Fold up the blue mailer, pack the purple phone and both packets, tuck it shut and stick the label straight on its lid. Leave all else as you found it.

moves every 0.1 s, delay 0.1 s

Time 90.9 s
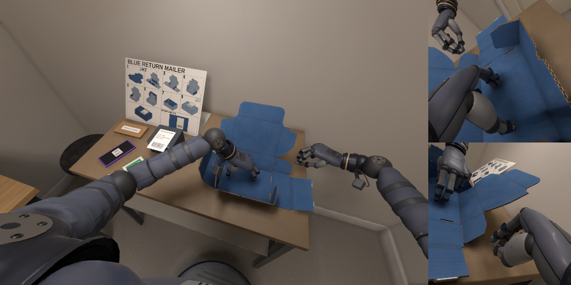C549 R586640348454585524438449560000t514537622i524550626m505550625r490541558l479540552e617598249 L527648335501600501401501511074t515500624i524411625m506410625r490460563l479460556e433611306 E517549

Rt505534482i495482490m499483489r500501500e486516500 Lt500493500m500501500r500499498l500499498
Rt505529484i495486492m500486490r499501498l500501498e484516502 Lt500494500l500499499
Rt503517491i497491495m500491494e483516503 Lr500499500l500500501
Rt501508495i499493497m499495497r500501497e482515504 Li500500499r500500501
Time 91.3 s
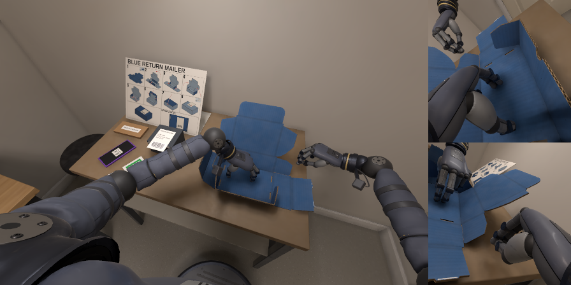C549 R586640348454585525438449560000t515547619i522548624m505546623r490542558l478541553e611605249 L527648335501600500401501511074t515500624i524411626m506410625r490459560l479459554e433611306 E517549

Rt499500499i499498500m498499500l500501498e482514505 Lt500495501m500500501r500500502l501501502
Rt497492502i499503502m498503502r500501498e487509504 Lt500496501
Rt498490503i500503502m501505503 Li500499501m500500501r500500502l500500502
Rr500499501l501499501
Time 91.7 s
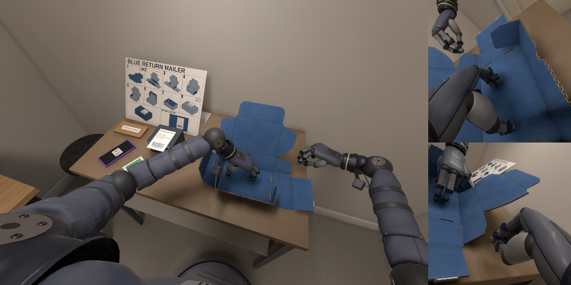C549 R586640348454585524438449560000t515545619i525549625m504546623r490543555l478542550e603611250 L527648335501600501401501511074t515500624i524411625m506411624r490459562l479460556e433611306 E517549

Rr500499503l501498503 Lr500500502
Rt501509497i498495498m500495497r500499504l501498504 Lt500496500i500499500l501500501
R500503502t504526489i496488494m499487492
R491511503501501501500t506535481i495484491m498482488r499500500l500501500
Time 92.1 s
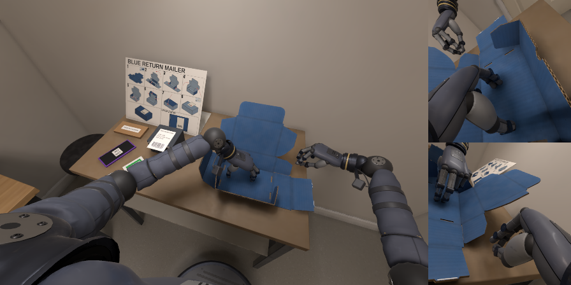C549 R586640348454585524438449560000t514538621i524548625m505549625r490542558l479540553e603611250 L527648335501600500401501511074t515499624i523411626m506410625r490459564l478460557e433611306 E517549

R479522504504503503500t504527486i496490494m497487492r500501497l500501498
R478520495507503504500t503518491i498494497m497491495
R483511482508503504500t502509495i501495498m496495497l500501498
R487502475511504503500t501500499i502499500m496499499r500501498l500501498 Lt500497501
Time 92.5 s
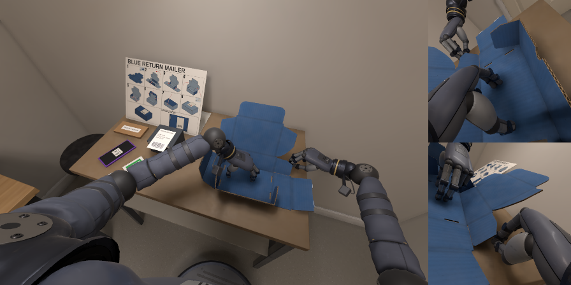C549 R579646347452582531442443558000t514544620i522548625m508549625r490543557l478541552e598616246 L527648335501600500401501511074t515499624i524410625m506410625r490459564l479460558e433611306 E517549

R486495474513504502500t500491502i500505502m499503502r500501498
R480490480513504500500m501503502r500500499 Ll500501501
R474489486512505498500r500499502l501499502
R470492494507507496500t501509497i499495498m500495497r500498504l501498503
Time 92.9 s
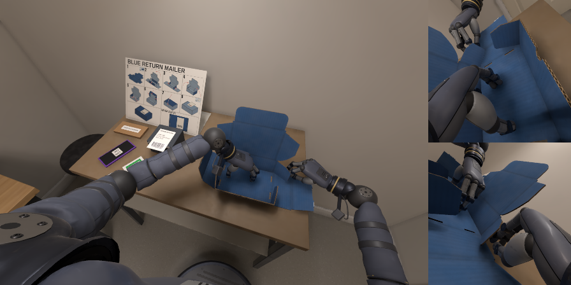C549 R572644337452573548446432550000t515538621i525550626m505550626r490543555l478542550e592624229 L527648336501600500401501511074t515500624i523411625m506411625r490459564l479461558e433611306 E517549

R469495501501509493500t504526489i496487494m499487492l501499503
R472498506496510492500t505535481i495483491m499482488r500500501l500500501
R477501509493510492500t504526486i495489494m497488492r500501497l500501498
R481503512491510492500t502517491i496493496m497493495r500501497
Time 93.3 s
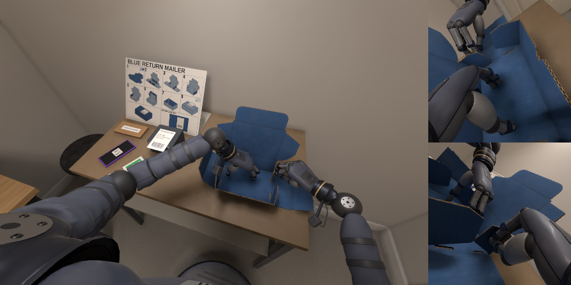C549 R560641336467576556447436555000t516544620i525546624m507547624r490542559l479541553e587628220 L527648335501600500401501511074t515500624i523411625m506411625r490459564l479461559e433611306 E517549

R484504514489510492500t502508495i501494497m497497498
R487505515489510493500t501500499i504497499m499501500r499501498l500501498
R490507515489510494500t500490503i502503502m502505504r499501498
R494506511492507496500m501505503r499501500l500501500
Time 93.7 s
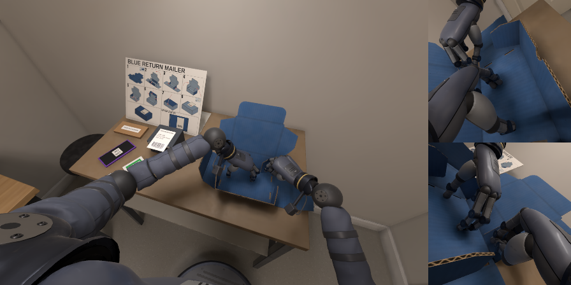C549 R553642341484586548450451571000t515545619i524548624m504546623r490543556l478542551e581629226 L527648335501600500401501511074t515500624i523411625m506411625r490459564l479461559e433611306 E517549

R499503506r500499503l501499502
Rt501509497i498494498m500497498r500498504l501498504
Rt504526488i495486493m499488492r500499503
Rt505534481i494482490m499483488r500500501l500500501
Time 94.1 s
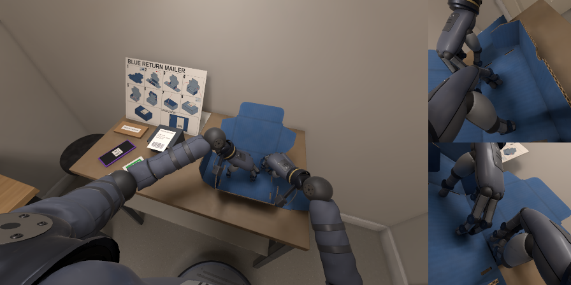C549 R552643343490590543453458577000t515538621i525550626m505549625r490542557l478541552e576630229 L527648335501600501401501511074t515500624i523411625m506411625r490459564l479461559e433611306 E517549

Rt504525487i495488493m498488492r500501497l500501498
R500502502t501516492i497493497m497493496r500501497
Rt501508496i501494498m497497499l500501498
R500501502t501499500i503497500m499501501r500501498l500501498
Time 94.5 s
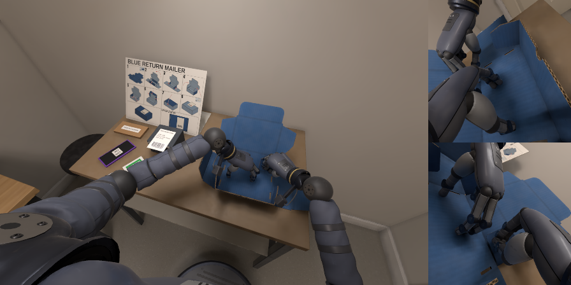C549 R552643343490590543452458577000t515545619i521550625m505547623r490543556l478541552e576630229 L527648335501600500401501511074t515500624i523411625m506411625r490459564l479461559e433611306 E517549

Rt499489503i501503501m502506503r500501498
Ri500503501r500501500l501500500
Rm501503502r500499503l501499502
R501502501t500502499i499498499m500499499r500498504l501498504
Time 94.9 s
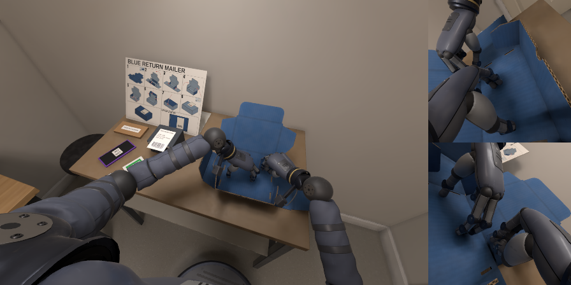C549 R552643343490590543452458577000t514539621i525550626m505549625r490544555l478542550e576630229 L527648335501600500401501511074t515500624i523411625m506411625r490459564l479461559e433611306 E517549

R504499496504496503500t503520492i496489495m499491494r500498504
R509496489509491506500t505533483i494483491m499484489r500500501
R513495486512489507500i495485492r500501498l500501498
R515494487512488508500t503517491i497490495m501493496
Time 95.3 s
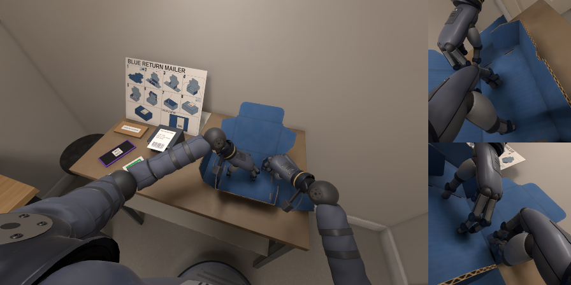C549 R553642340483586548449451571000t515546618i524547624m503545622r490542559l478540554e582629225 L527648335501600500401501511074t515499624i523411625m506410625r490459564l479461559e434611306 E517549

R522495491510488510500t501508496i499493497m499496498r500501497e524490490
R529494496507489510500t499501499i499497500m498500501l500501498
R526490495500493505500t497492502i499503502m499504503r500501498
R519488493491498499500t498489503i500503501m501505503
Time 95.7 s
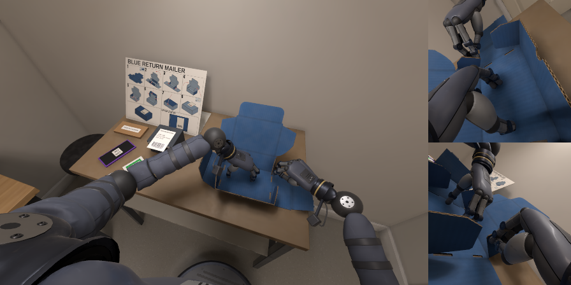C549 R561638335464574556446434553000t516547618i526548625m504545622r490543556l478542551e593625220 L527648335501600500401501511074t515500624i523411625m506411625r490459564l479461559e433611306 E517549

R509489492486501495500r500500501l501499502
R502491493485503492500r500499503l501499503
R500492493485504491500t500503499i499500500m500498499r500498504l501499504
R500492494485505491500t503521492i498493496m499490494
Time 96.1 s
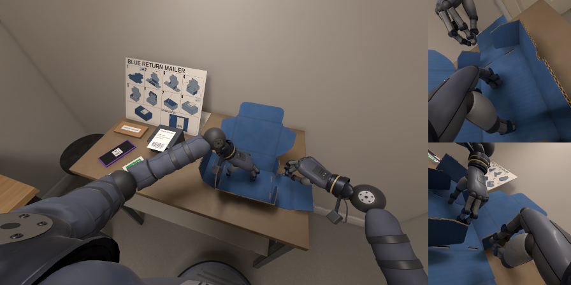C549 R566633330469585542443448563000t514536621i524547625m505549625r490543557l478541552e604618220 L527648335501600500401501511074t515500624i523411625m506411625r490459564l479461559e433611306 E517549

R500493494485506491500t505534483i495486492m499484489l500500501
R500493494485506492500m501486491r499501498l500501498
R498493495486508493500t503519490i497492495m501492495
R496494497487511493500t501509495i499494497m499495497r500501497
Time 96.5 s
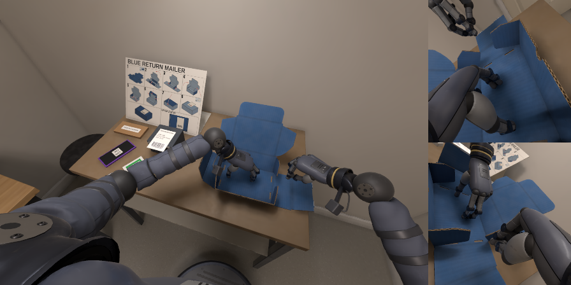C549 R567630326484596524443471577000t515547619i523547624m505546623r490542559l478541553e610613225 L527648335501600500401501511074t515500624i523411625m506411625r490459564l479461559e433611306 E517549

R494496498490514495500t499501499i499499500m498499500r500501498l500501498
R493497500494516497500t497493502i499504502m499502502r500501498
R492499502496517498500t498489503i500504502m502505503
R491499503499518499500m501504502r500500501l501499501
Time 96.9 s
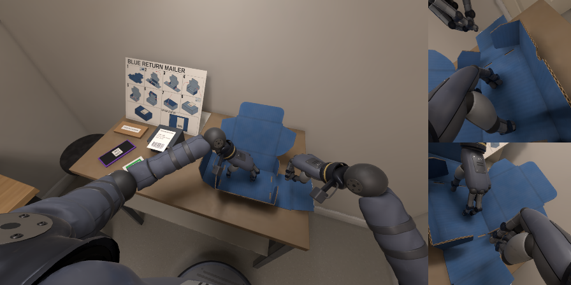C549 R565627323495599512459487590000t515545619i525549625m504546623r490543556l478543551e608614230 L527648335501600500401501511074t515500624i523411625m506411625r490459564l479461559e433611306 E517549

R491500504500518500500r500499503l501498502
R491501504500518500500t500503499i499498499m500498499r500499504l501498503
R490501504500518500500t503520492i497490495m500490494r500499503
R490501504500518500500t505533483i495484491m499483489r500500501
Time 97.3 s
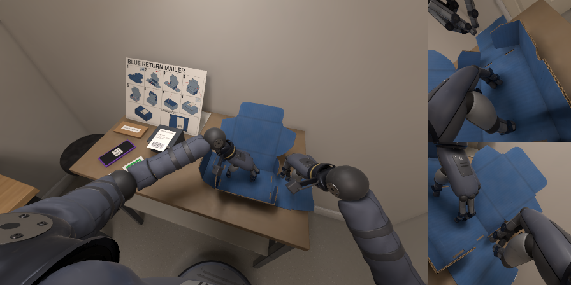C549 R561627324499599512486488598000t513537621i525549625m505549625r490542558l479541553e600620233 L527648335501600500401501511074t515500624i523411625m506411625r490459564l479461559e433611306 E517549

R491501504501518500500t505530484r500501498l500501498
R491500504501518500500t504520490i498492495m500490493
R491500504500518500500t502511494i501494497m498493496r500501497
R491501504500518499500t500503498i501499500m498497499l500501498
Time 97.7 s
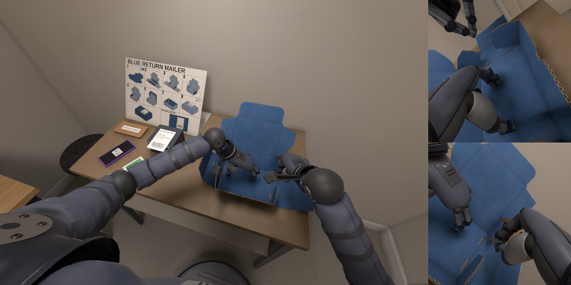C549 R557626325502599513514487598000t514545619i523547624m506548624r490543558l478541552e589624237 L527648335501600500401501511074t515500624i523411625m506411625r490459564l479461559e433611306 E517549

R491501504500518499500t499494501i500505502m500501501r500501498
R491500504500517500500t499490503i501505502m502504502
R494501504500510500500r500500501l501499501
Ri500501501r500499503l501499503
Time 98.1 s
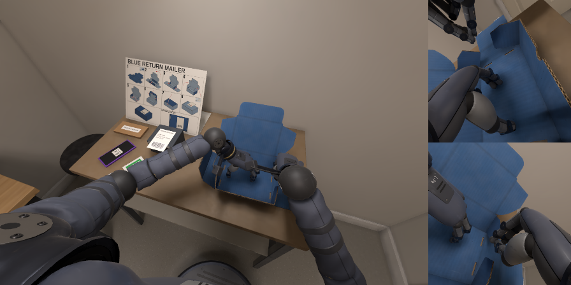C549 R553626325505599513540486591000t515543619i525550625m504548624r490544555l478542550e578627242 L527648335501600500401501511074t515500624i523411625m506411625r490459564l479461559e433611306 E517549

Rt501511497i497493498m500494497r500498504l501498504
Rt503527488i495485493m499487492l500499502
Rt504531484i494483491m500486491r499500500
Rt502518491i497497497m499492494
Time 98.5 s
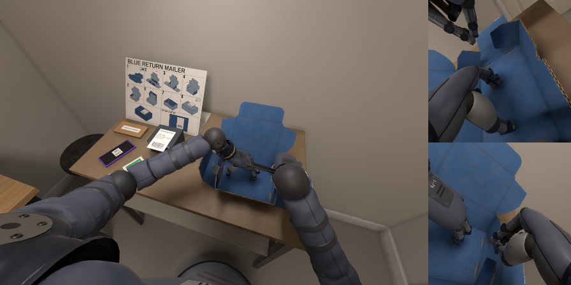C549 R552626326506599513542486590000t515544620i526546624m506548624r490542559l479540554e576627243 L527648335501600500401501511074t515500624i523411625m506411625r490459564l479461559e433611306 E517549

Rt498492503i502524505m498508500r500498511l501498503
Rt499450504i504556501m501542504r498513543l502499526
Rt501422492i502578487m497573494r496557554l497526549
R500501502500501500500t500431484i496560480m498570484r495583534l491571537
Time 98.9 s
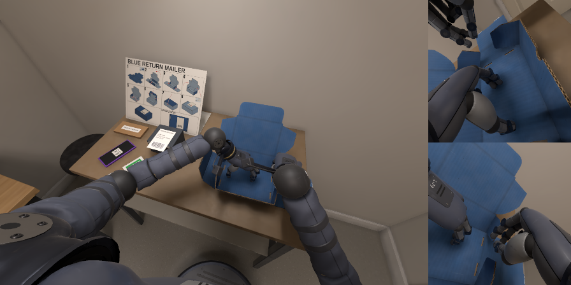C549 R552626326506599513542486590017t514533624i528570629m505561626r490539575l480537561e576627243 L527648335501600500401501511074t515500624i523411625m506411625r490459564l479461559e433611306 E517549

Rt499463483i496532482r499570506l489582505
Rt499486489i495508493r502533492l495555484
Ri497504495m501504495r502513494l499520486
Rt501498497i498503495r501508495l501506494
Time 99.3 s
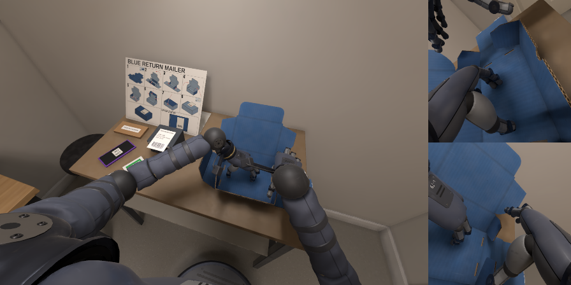C549 R552626326506599513543486589096t513465608i524628612m503630611r487623610l469617592e576627243 L527648335501600500401501511074t515500624i523411625m506411625r490459564l479461559e433611306 E517549

Rt499500499l500504496
Rt500500499i500501497l500503496
R501502503t501500500i500501497l499502497
R501510512495500502500i500499499e500497509
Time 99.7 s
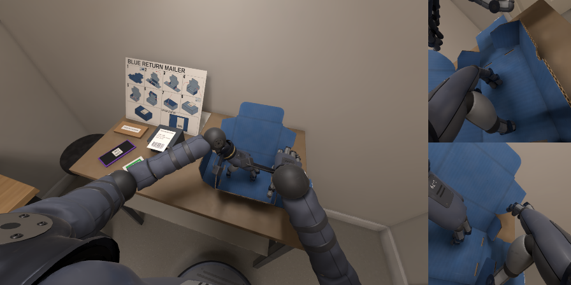C549 R552626326506599513543486589096t513463606i522630608m504631608r487630605l470624585e576627243 L527648335501600500401501511074t515500624i523411625m506411625r490459564l479461559e433611306 E517549

R502522526489500505500e505490522
R502527525489500506500e512489520
R501525512493500504500e515493508
R499516499496500502500e511498499
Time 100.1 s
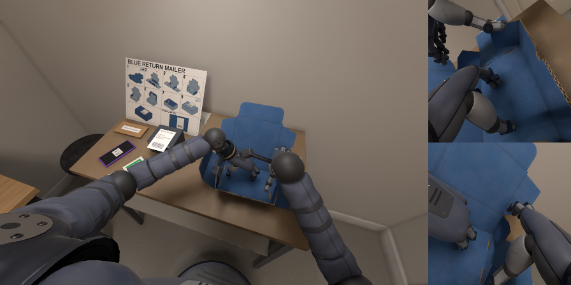C549 R552633332501600501543499590096t515463606i522629607m504631608r487630605l470623586e578624249 L527648335501600500401501511074t515500624i524411625m506411625r490459564l479461559e433611306 E517549

R498506491497500501500
R496500488
R495499486499500501500m500498501
R495501485500500500500e497506487
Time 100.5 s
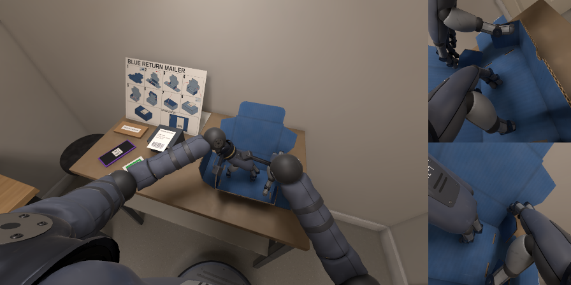C549 R551636329499600497543503590096t515463606i522629607m504633607r487630605l470623586e581624248 L527648335501600500401501511074t515500624i523411625m506411625r490459564l479461559e433611306 E517549

R496504485501500499500m500496502e496507483
R497508487504500498500e499507480
R497511489506500497500m500496502
R498510493504500498500m500495502
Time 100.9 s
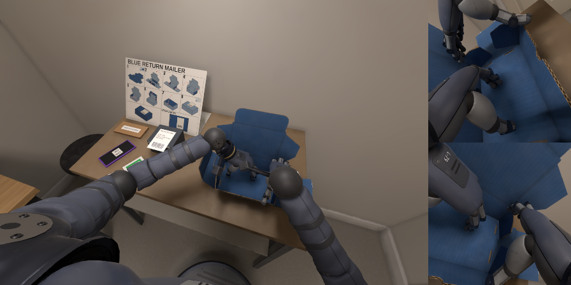C549 R549637322501600502543498590096t515463606i522629607m504632607r487630605l470623586e580627241 L527648335501600500401501511074t515500624i523411625m506411625r490459564l479461559e433611306 E517549

R500506498501500499500m500495503
Rm500495503
Rm500495503
Rt501501502m500495503
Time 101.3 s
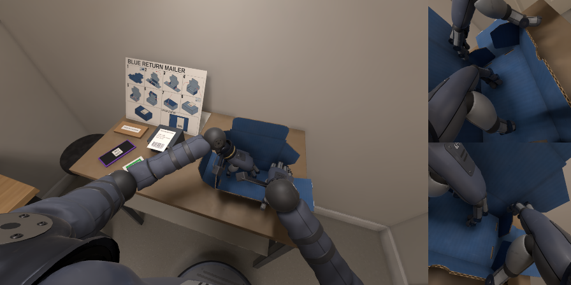C549 R549639320503600507543492590096t515463606i522629607m504631607r487630605l470623586e581628237 L527648335501600500401501511074t515500624i523411625m506411625r490459564l479461559e433611306 E517549

Rt505509510
Rt504518514
Rt502527515
R501504503t505542514
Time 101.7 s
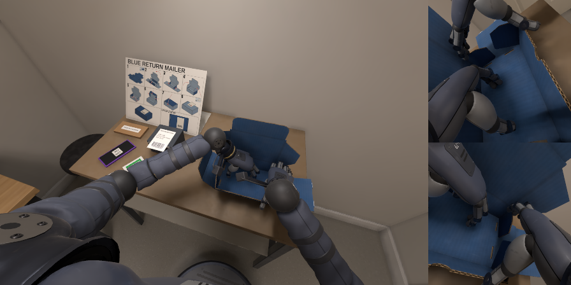C549 R549638320503600507543493590096t518470614i522629607m504631608r487630605l470623586e581628237 L527648336501600501401501511074t515500624i523411625m506411625r490459564l479461559e433611306 E517549

Rt508545511
Rt508545507
Rt506525501
Rt504504500
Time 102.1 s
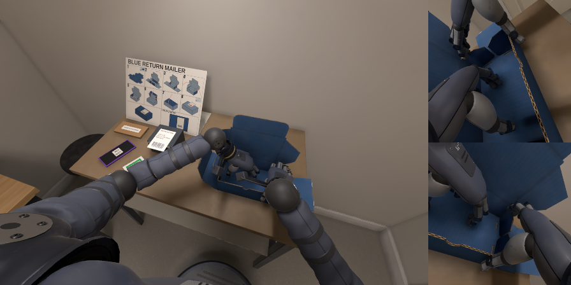C548 R548638319503600506543493590096t522504627i522629607m504630608r487630605l470623586e581628237 L527648336501600501401501511074t515499624i523411625m506410625r490459564l479461559e433611307 E517549

Rt503495499 Lr500500501
Rt502493499
Rt502490499
Rt502492499
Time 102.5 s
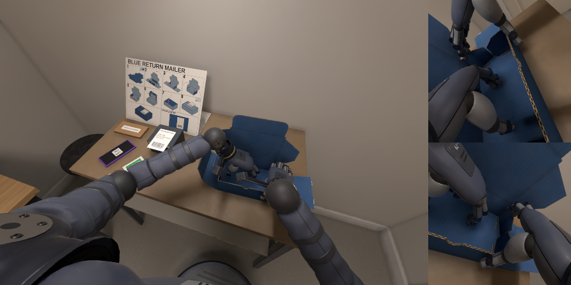C549 R549638320503600507543492590096t524505626i522629607m504628608r487630605l470623586e581628237 L527648336501600501401501510074t514499624i523410625m506411625r490459565l479461559e433611307 E517549

hold
hold
hold
hold
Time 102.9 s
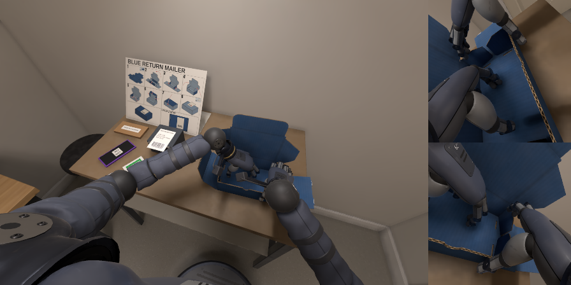C548 R549638320504600507543492590096t526496625i522629607m504628608r487630605l470623586e581628237 L527648336501600501401501510074t514499624i523410625m506411625r490459565l479461559e433611307 E517549

hold
R501504504
R501504505
hold
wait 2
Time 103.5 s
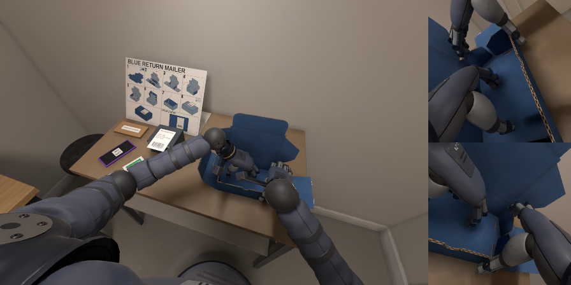C548 R549638320504600508543492590096t526496625i522629607m503629608r487630605l470623585e581628237 L527648336501600501401501510074t514499624i523410625m506411625r490459565l479461559e433611307 E517549

L496506499
L495494498499499501500
L495481498t501497500i501502500
L496470499500499499500t500501500i500499500m500499500r500501501l500500501
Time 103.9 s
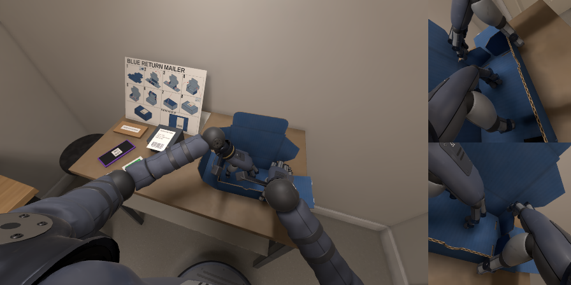C549 R549638320504600508543491590096t526496625i522629607m503630607r487630605l469623585e581627236 L525646334500600500400500509072t515497625i523410625m506410625r490459565l479461559e432611305 E517549

L495464499t500501500i500499500m500499500
L493459499r500500501
L492457499
L492461500
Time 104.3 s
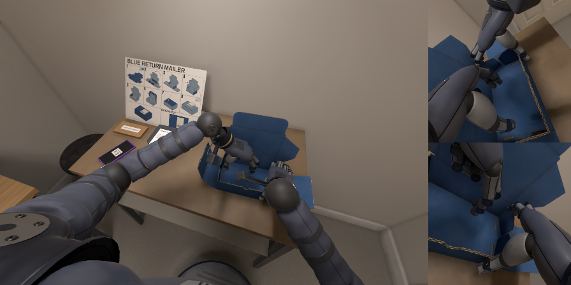C549 R549638320504600507543492590096t526496625i522629607m503630607r487630605l469624585e581627237 L523629333501600500400501509073t515497625i524409625m506409625r490460566l479461560e430606309 E517549

L495477500
L498493500499500501500
L500500501
hold
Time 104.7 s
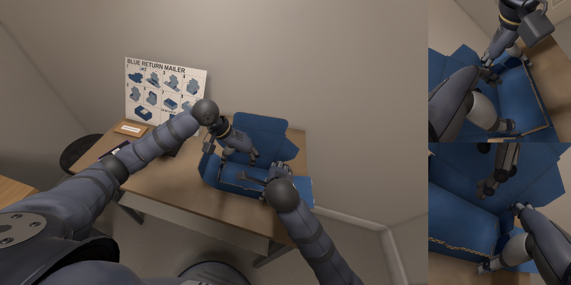C549 R549638320504600507543492590096t526496625i522629607m503630607r487630605l469624585e581627237 L520620333500600500400500509073t515497625i524409625m506409625r490460566l479461560e429602313 E517549

hold
hold
L500501500
L500500499
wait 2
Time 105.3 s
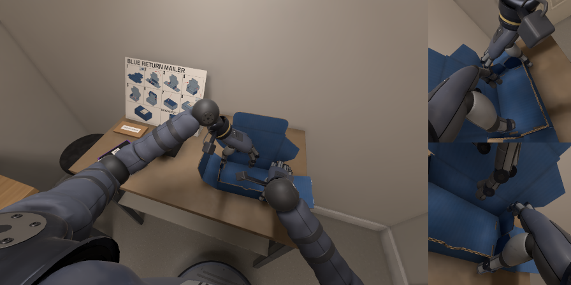C549 R549638320504600507543492590096t526496625i522629607m503630607r487630605l469624585e581627237 L521620333500600500400500509073t515497625i524409625m506409625r490460566l479461560e429602313 E517549

hold
L481498506500503496500t500493500i500508500m500508500
L461496512499505493500t500490500i500512500m500512500
L453495514498506492500t500490500i500512500m500512500
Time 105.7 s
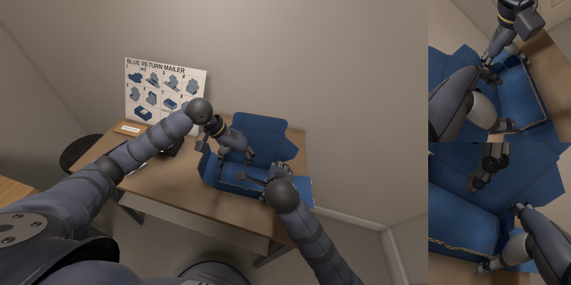C549 R548638320504600508543492590096t526496625i522629607m503630607r487630605l469624585e580627237 L515619335504600500401504512065t515494625i524414625m506414625r490460566l479461560e425602312 E517549

L454495514498507492500t500492500i500505500m500505500
L456495514499507493500t500498500i500503500m500503500
L457496513498506493500t500498500i500501500m500501500
L459502514497505490500i500503500m500503500
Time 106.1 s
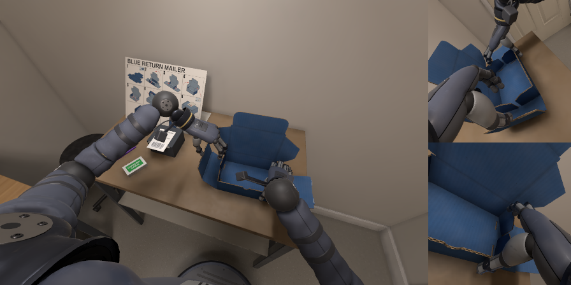C549 R549638320504600507543492590096t526496625i522629607m503630607r487630605l469624584e581627237 L495617340516599497404516521048t515485625i524422625m506422625r490460566l479461560e408599305 E517549

L463508514497503487500t500491499i500505500m500505499r500500497l500499498
L470512513496502486500t500499500i500499500m500499500r499500500l501500500
L478514511496501487500i500498500m500498500
L488510506498500492500r500500501l500500501
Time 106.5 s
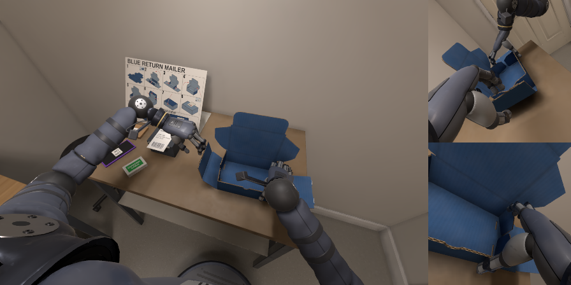C549 R549638320504600507543492590096t526496625i522629607m503630607r487630605l469624584e581627237 L481620345535593491410536524042t515481624i524424625m506424625r490460565l479461559e400599297 E517549

hold
hold
hold
hold
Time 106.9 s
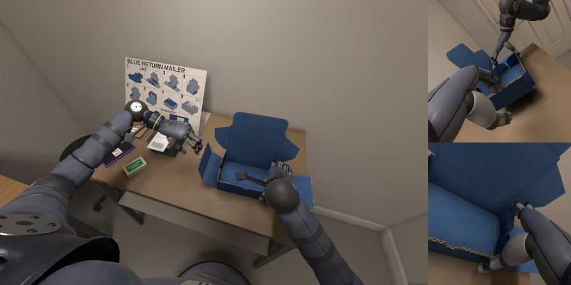C549 R549638320504600507543492590096t526496625i522629607m503630607r487630605l469624584e581627237 L479621346540591490412541524046t515484625i524423625m506423625r490460566l478461560e399600295 E517549

L503513501498500496500
R501505501 L505526502497500493500
R501506501 L505531502498500492500
L507528501498500491500
